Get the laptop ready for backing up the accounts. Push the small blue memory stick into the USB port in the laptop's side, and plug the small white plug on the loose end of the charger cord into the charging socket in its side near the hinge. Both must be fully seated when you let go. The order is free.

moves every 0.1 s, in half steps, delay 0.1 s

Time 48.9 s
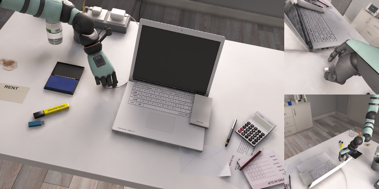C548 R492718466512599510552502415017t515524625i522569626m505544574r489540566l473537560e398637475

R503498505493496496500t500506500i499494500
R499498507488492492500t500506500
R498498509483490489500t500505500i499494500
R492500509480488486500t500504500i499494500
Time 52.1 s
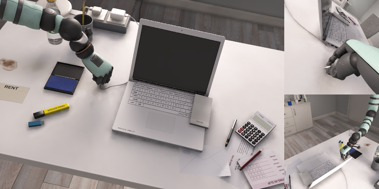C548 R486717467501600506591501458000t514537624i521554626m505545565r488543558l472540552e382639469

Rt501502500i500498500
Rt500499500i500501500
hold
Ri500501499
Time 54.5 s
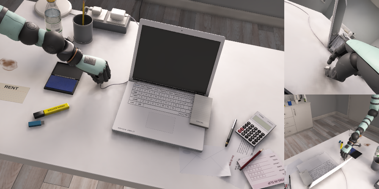C548 R485717467527596500596473496005t515532624i522561626m505544574r489540566l473537559e371638469

hold
hold
hold
R499502502493498489500t500504500i500497500
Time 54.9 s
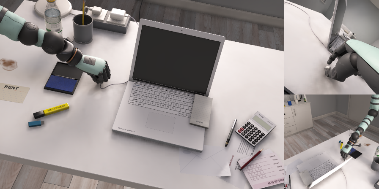C548 R485717467527596500596473496005t515532624i522561626m505544574r489540566l473537559e371638469

R495502503491496479500t500505500i499495500
R490504505493496481500t500505500
R496502502493498486500t500505500i499495500
Rt500505500i500496500
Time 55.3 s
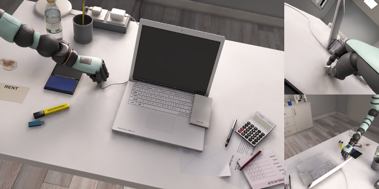C548 R485717467538592495592462500000t515536625i521557626m505544574r489540566l473537559e369638469

Rt501503499i500496499
Rt501506497i499492496m500500498r500500498l500500499
Rt501508496i499490495m500500497r500500497l500500497
Rt501510497i499490496m500500497
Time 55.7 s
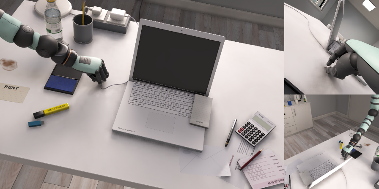C548 R485717467539592494592461500000t515538624i521555625m505544573r489540565l473537559e369638469

Rm500500497r500500497
Rm500500497r500500497l500500498
Rt503509497i499490496m500500497l500500498
Rt502507498i499492497
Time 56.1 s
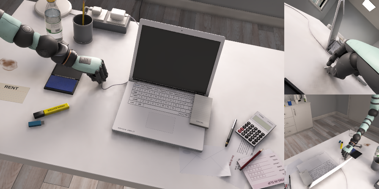C548 R485717467539592494592461500000t513539624i521554625m505544569r489540561l473537555e369638469

Rt501502499i500498499m500500501r500500501l500500501
Rt500499500i500501500m500500502
hold
Rt500499500i500501500
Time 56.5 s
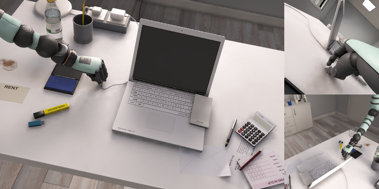C548 R485717467539592494592461500000t513538624i521556626m505544570r489540562l473537556e369638469

Rt500499500
Rt500497500i500503500
Rt500497500i500504500
Rr500500501l500500501
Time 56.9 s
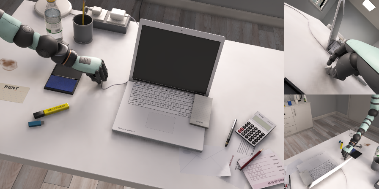C548 R485717467539592494592461500000t513536624i521558625m505544570r489540562l473538556e369638469

Ri500501500m500500501
Rt501498500
R501498498500502500500t501498500
R504498495500504503500t501498500
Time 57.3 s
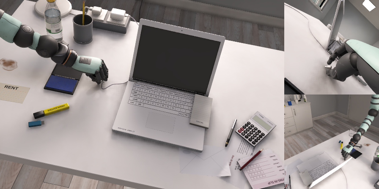C548 R485717467539592494592461500002t514534624i522560625m505544571r489540563l473538557e369638469

R503498497500504503500m500500501r500500501
Rl500500501
Ri500501500m500500502r500500502l500500502
Rm500500502r500500502
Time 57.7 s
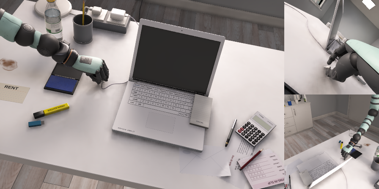C548 R485717467538592494592462498004t514533624i522559625m505544572r489540563l473538557e369638469

R500500500500502500500m500500502r500500502
R500502500500508500500l500500501
R501502498500514500500t501500501
R503500500500520500500
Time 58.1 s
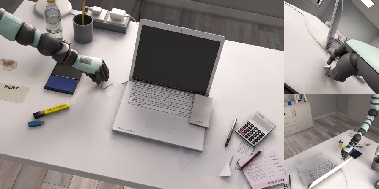C548 R485717467538592492592462494004t514533624i522560625m505544574r489540566l473537559e369638468

R502502501500524500500
R503502503500522500500
R502502501499518502500
Rt500498500
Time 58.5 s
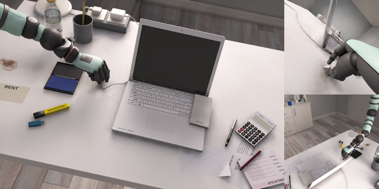C548 R486717467536592486590462480003t515534624i522560625m505544574r489540566l473538559e372638467

hold
hold
hold
Rt500502500i500497500
Rt500504500i500495500
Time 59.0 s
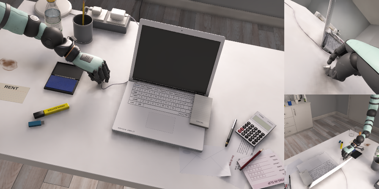C548 R486717467535592485590462477003t515534624i522560625m505544574r489540566l473538559e373638467

hold
Rt500503500i500495500
Rt500501500i500498499
Rt501505498i500494497m500500499r500500499l500500499
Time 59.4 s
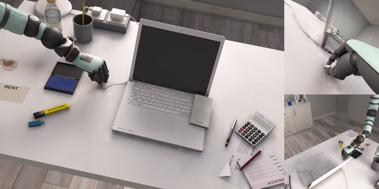C548 R485717467535592485590462478000t515537624i521557626m505544574r489540566l473538559e373638467

Rt501509497i499490496m500500497r500500497l500500497
Ri499491497
Rm500500497r500500497l500500497
Rt502509497m500500497r500500497l500500498
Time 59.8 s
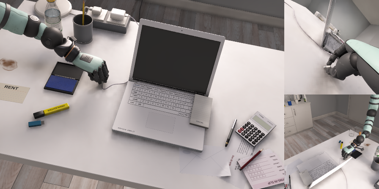C548 R485717467535592485590462478000t514537624i521555625m505544571r489540563l473538557e373638467

Rm500500497l500500498
Rm500500497r500500497l500500498
hold
R500492500501502498500t502507498m500500497r500501497l500501498
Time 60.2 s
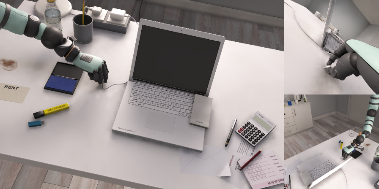C548 R485717467535592485590462478000t514538624i521555625m505544568r489540560l473538554e373638467

R500476500501504498500t502506498i499493497m500500497l500501498
R503472500506510500500m500500497
R507482501514520499500i500494498m500501498r500501499l500501499
R509490502518526497500t503506498
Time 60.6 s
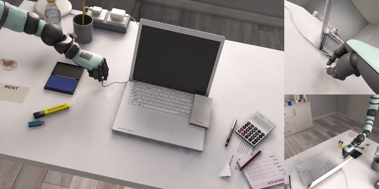C548 R486713466535593486589462473000t514537624i521555625m505544564r488541557l473538552e372638466

R509494502520530498500t503505499m500501500r500501500l500501500
R509498502520530498500m500500501
R509500502520530498500
R507500501520530498500i500495498r500500501
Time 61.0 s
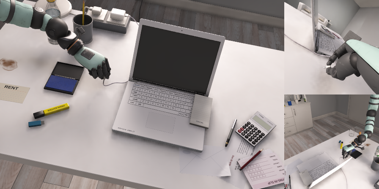C548 R488712467534594492580467450000t515537624i521555625m505545564r488542557l472540552e377639468

R507502501518530500500m500500501
R510502501518532500500
R510500501520532498500
R509500502520530498500
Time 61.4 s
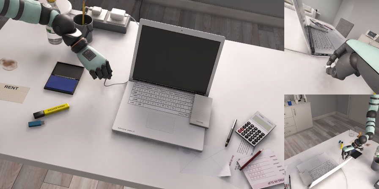C548 R489712468534594498565475428000t515537624i521555625m505545565r488542558l472540552e384639471

R507502501520530498500
R509502502520530498500
R507502501520530498500
R507502501520530498500
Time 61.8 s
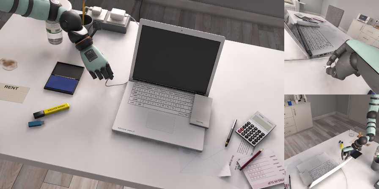C548 R491712468536593505546487412000t515537624i521555625m505545565r488542558l472540552e390638474

R508502499520530498500
R510500501520530498500
R507500501520530498500
R507502504520530498500
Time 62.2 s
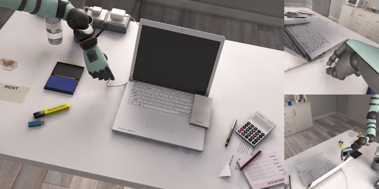C548 R493713468539591510524501403000t515537624i521555625m505545565r488542558l472540552e396637476

R507504501520530498500
R509502502520530498500
R507502501521530500500
R509500502521530500500
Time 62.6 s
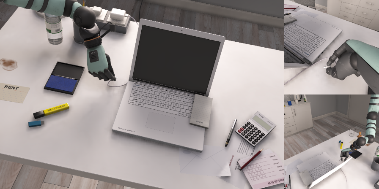C548 R495713469544589515501515401000t515537624i521555625m505545565r488542558l472540552e401636478

R507500501520530498500
R507502504520530498500
R506504502520530498500
R507502501520530498500
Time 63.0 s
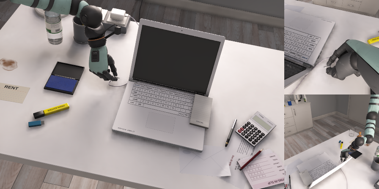C548 R496713470548586518479531407000t515537624i521555625m505545565r488542558l472540552e406635479

R507500501520530498500
R509500502520530498500
R507502504521530500500
R507502501520530498500
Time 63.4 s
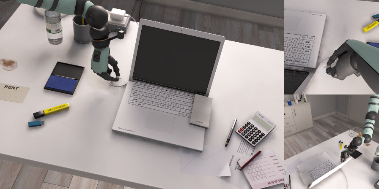C548 R498714470554582518459544420000t515537624i521555625m505545565r488542558l472540552e409634478

R507502501520528498500
R506502502517524499500
R504500501511518499500
R502500501508512499500
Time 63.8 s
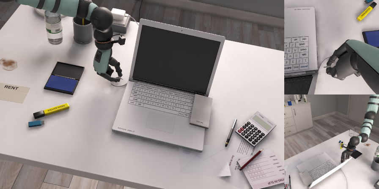C548 R500714471559579518444555438000t515537624i521555625m505545565r488542558l472540552e410633477

hold
hold
hold
R504502498500498500500
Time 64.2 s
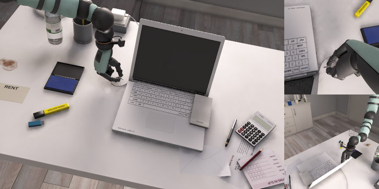C548 R500714471560578517441558443000t515537624i521555625m505545565r488542558l472540552e410633476

R505504494
R506504492500498500500
R505506494
R505506494500498500500t501506498l500500501
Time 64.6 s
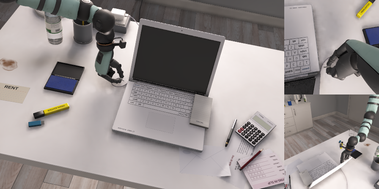C548 R501715470559578518442558442000t515537624i521555625m505545565r488542558l472540552e411633476

R505504491500496500500
R505506491
R504506493500498500500
hold
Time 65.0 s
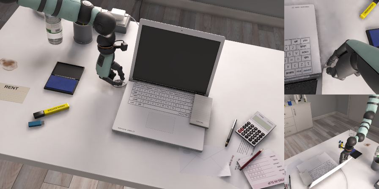C548 R502716468559578519443557441000t515537624i521555625m505545565r488542558l472540553e412633475

hold
hold
R501502498500504500500
R504502498500508500500
R505502497500510500500
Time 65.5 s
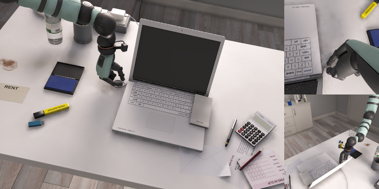C548 R502717468559578519443557441000t515537624i521555625m505545565r488542558l472540553e412633475

R505502497500508500500
hold
R502500501500502500500
hold
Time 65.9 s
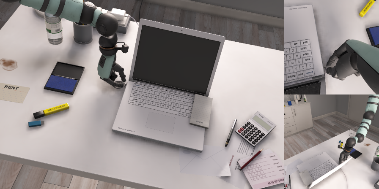C548 R504717467560578516440558445000t515538624i521555625m505545565r488542558l472540553e414632475

R500500500
hold
R501502498
R504502498
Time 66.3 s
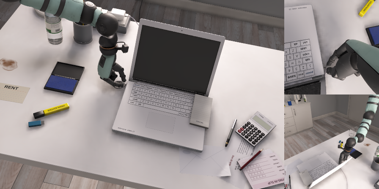C548 R504717467560578516439558445000t515538624i521555625m505545565r488542558l472540553e414632475

R504500498
R504500498
R503500500
hold
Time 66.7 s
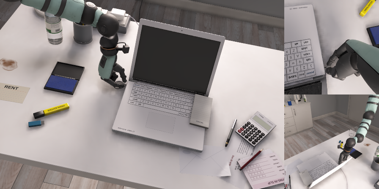C548 R504717467560578516439557445000t515538624i521555625m505545565r488542558l472540553e415632475

hold
hold
hold
R503500500492500501500
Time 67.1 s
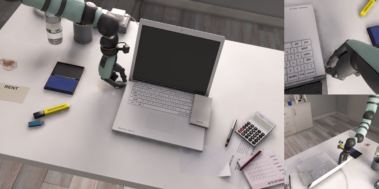C548 R504717467560578516439557445000t515538624i521556625m505545565r488542558l472540553e415632475

R503502503485500503500
R503502505478500505500
R503502503474500506500
R505502504475500505500
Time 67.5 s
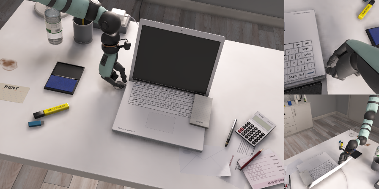C548 R504717467558581505438549438000t514538624i521556625m505545565r488542558l472540553e420629479

R504502501482500503500
R506502500490500502500
R507502498496500502500
hold
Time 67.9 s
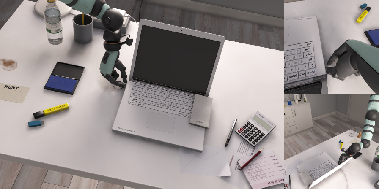C548 R505718467556582496437540433000t514538623i521556625m505545565r488542558l472540553e428624485

hold
Rt501503499
R501500498t501502500i499496499m500499501r500499501
Rm500499502r500499502l500499501
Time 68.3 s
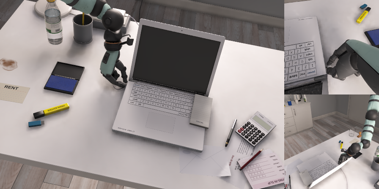C548 R505718467556583496437540433000t514538623i521556625m505545565r488542558l472540553e429623485

Rt502501500i500497499m500499503r500499502l500499502
R500500500m500500503r500499502l500499502
Ri500498499r500499502l500499502
R500498500t501501500m500500502r500500502
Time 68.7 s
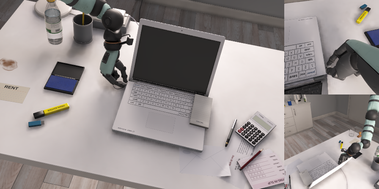C548 R505717467556583496437540433000t514537624i521556625m505544568r489541560l473538555e429623485

Rm500500502r500500502l500500502
R498498499
Rt501501500r500500501
Ri500498500m500500501r500500501
